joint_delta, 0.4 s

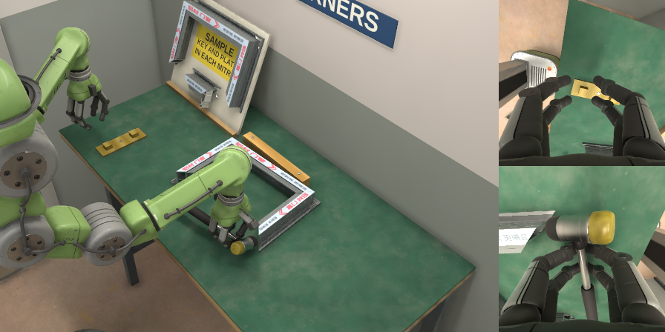R joints 5 -13 54 59 139 127 -53, 481 -216 36, -1 7 -100, -100 -7 0, 0, tips 18 -7 146, 18 6 144, -18 8 146, -18 -5 144. L joints 25 -19 56 76 61 -149 -131, 415 354 97, 0 0 -100, 97 23 0, 32, tips 19 24 147, 18 -24 146, -18 -24 147, -18 24 147. Torso joints 796. Base. Camera -60 -953 1119, 47 57 -68, 77 -64 0

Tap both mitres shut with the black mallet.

R521425532553491512471500t500512494i500486493m500481490r500516492 L502493503506502498499501t500500500i500500500m500499500r500500500 B501500500
